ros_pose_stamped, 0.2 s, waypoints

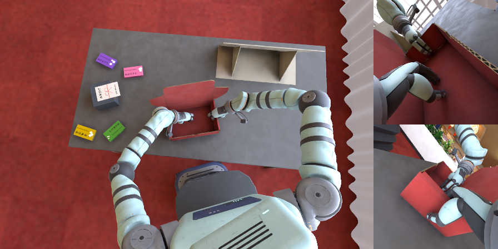R 423 -120 808, 1 12 -99, 11 99 12, 7, tips 13 27 103, 18 46 106, 4 47 105. L 448 23 795, 0 -1 -100, -9 100 -1, 23, tips 13 -23 104, 18 -57 105, 4 -60 105. Base. Camera 199 66 1886, 21 -4 -98, -27 -96 -2
right_pose: {position: {x: 0.4232, y: -0.1205, z: 0.8080}, orientation: {x: 0.058, y: 0.996, z: 0.062, w: 0.004}}
right_gripper: {position: 0.0069}
right_thumb: {thumb_x: 0.0134, thumb_y: 0.0267, thumb_z: 0.1033}
right_index: {index_x: 0.0180, index_y: 0.0456, index_z: 0.1064}
right_middle: {middle_x: 0.0043, middle_y: 0.0468, middle_z: 0.1047}
left_pose: {position: {x: 0.4483, y: 0.0231, z: 0.7947}, orientation: {x: -0.045, y: 0.999, z: -0.003, w: 0.001}}
left_gripper: {position: 0.0232}
left_thumb: {thumb_x: 0.0131, thumb_y: -0.0227, thumb_z: 0.1039}
left_index: {index_x: 0.0180, index_y: -0.0574, index_z: 0.1050}
left_middle: {middle_x: 0.0038, middle_y: -0.0597, middle_z: 0.1051}
base: {forward: 0.0000, left: 0.0000, turn_left: 0.000}

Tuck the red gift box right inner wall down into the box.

right_pose: {position: {x: 0.4246, y: -0.1196, z: 0.8079}, orientation: {x: 0.057, y: 0.996, z: 0.061, w: 0.009}}
right_gripper: {position: 0.0000}
right_thumb: {thumb_x: 0.0172, thumb_y: 0.0563, thumb_z: 0.0888}
right_index: {index_x: 0.0160, index_y: 0.0232, index_z: 0.0949}
right_middle: {middle_x: 0.0043, middle_y: 0.0410, middle_z: 0.1018}
left_pose: {position: {x: 0.4473, y: 0.0249, z: 0.7848}, orientation: {x: -0.044, y: 0.999, z: 0.001, w: 0.000}}
left_gripper: {position: 0.0488}
left_thumb: {thumb_x: 0.0119, thumb_y: -0.0084, thumb_z: 0.1048}
left_index: {index_x: 0.0178, index_y: -0.0709, index_z: 0.1060}
left_middle: {middle_x: 0.0028, middle_y: -0.0676, middle_z: 0.1069}
base: {forward: -0.0001, left: 0.0000, turn_left: 0.000}
